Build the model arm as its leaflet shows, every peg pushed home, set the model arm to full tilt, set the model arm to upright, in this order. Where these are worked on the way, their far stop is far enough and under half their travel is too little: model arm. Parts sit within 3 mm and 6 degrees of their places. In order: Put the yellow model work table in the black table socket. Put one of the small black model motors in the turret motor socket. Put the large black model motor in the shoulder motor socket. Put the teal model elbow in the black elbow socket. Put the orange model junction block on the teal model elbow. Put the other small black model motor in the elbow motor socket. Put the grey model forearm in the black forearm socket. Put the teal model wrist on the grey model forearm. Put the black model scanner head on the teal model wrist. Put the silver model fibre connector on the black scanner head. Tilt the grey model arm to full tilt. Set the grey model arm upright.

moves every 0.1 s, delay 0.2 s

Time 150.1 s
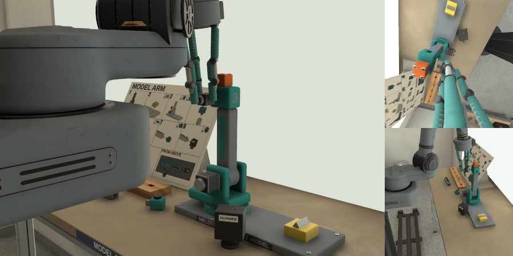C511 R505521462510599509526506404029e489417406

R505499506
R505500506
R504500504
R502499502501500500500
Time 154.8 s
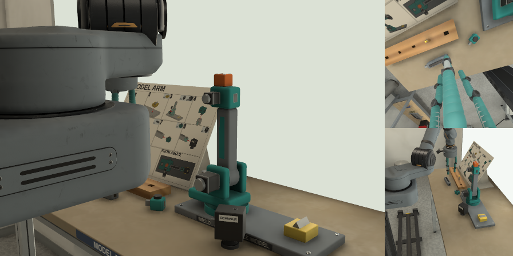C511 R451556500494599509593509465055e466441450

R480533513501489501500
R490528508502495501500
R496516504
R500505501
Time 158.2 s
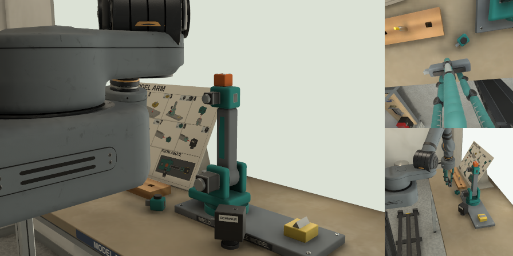C511 R460567480491599511598511481041e472443447

R531484460499501500500
R533483462
R535482465498501500500
R538480470
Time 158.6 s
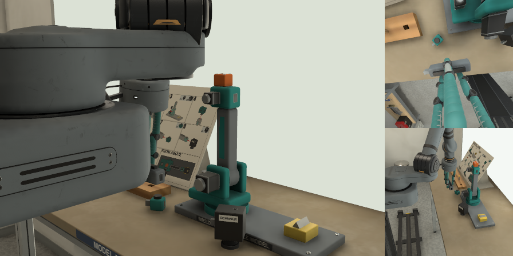C511 R473560463491599510597511480041e483435433

R541478476499501500500
R543476481
R544475485499501500500
R545475490499502500500
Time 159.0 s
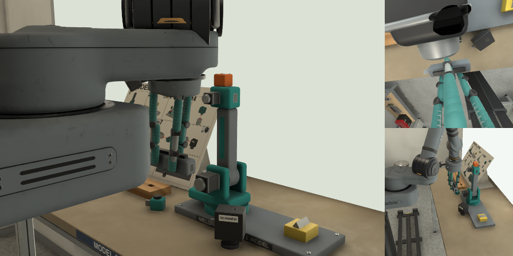C511 R490551451490599510597512479041e495427418

R546474494
R546474497
R546473499500501500500
R547473501
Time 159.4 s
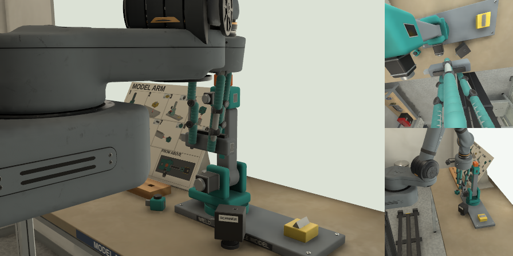C511 R509539446490599509597512477041e505422404

R547473503
R545474506499501499500
R540476508
R522484513
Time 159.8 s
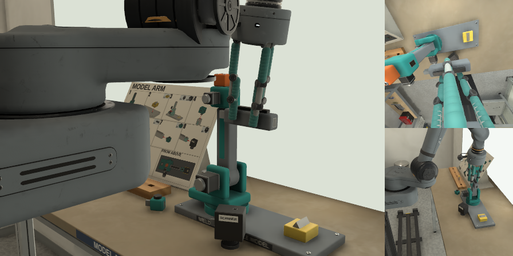C511 R529527446490599510596512476041e512421397

R503492516
R495497512
R497499506
hold
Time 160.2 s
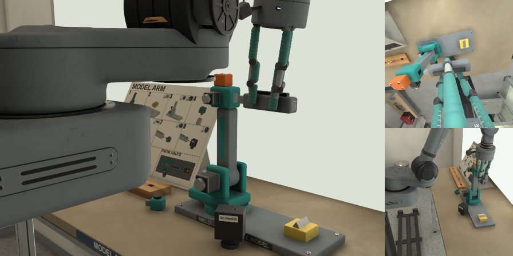C511 R536522451490599509596511475041e515423400

hold
hold
hold
R498499503
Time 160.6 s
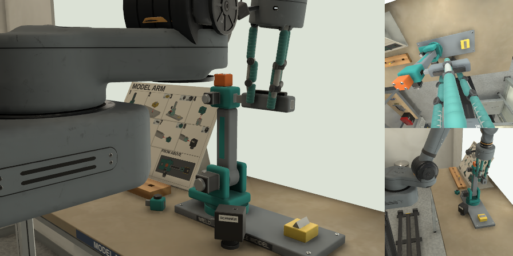C511 R536521452491599509596511475041e515423401

R496498505
R495498505
R495499504
R497500503
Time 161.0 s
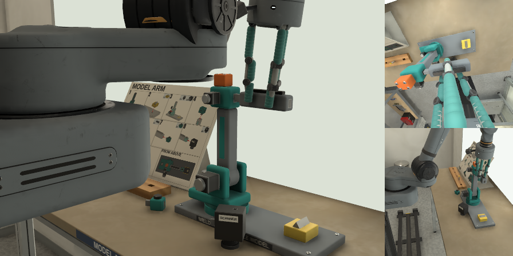C511 R535521453491599509596511475041e514423401

hold
hold
hold
hold
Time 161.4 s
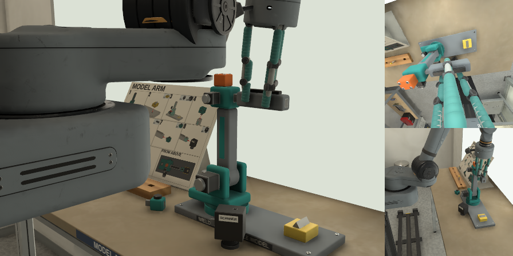C511 R533521454491599509596511475041e514423402

hold
R496499504
R492499508
R491499509500500500500
R492499508
hold
